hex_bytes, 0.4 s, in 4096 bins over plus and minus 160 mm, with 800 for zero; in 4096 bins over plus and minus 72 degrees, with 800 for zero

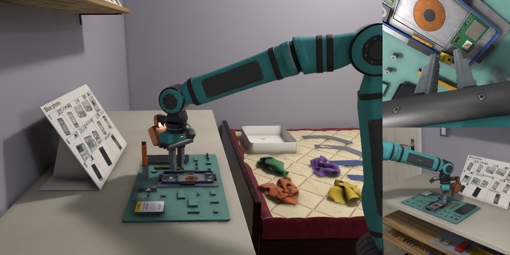R -51 428 999, 0 100 0, -69 0 -72, 23. Base. Camera 1274, 0 29 96, 100 1 0

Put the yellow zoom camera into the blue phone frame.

7EE8378067FF803867D13800800800
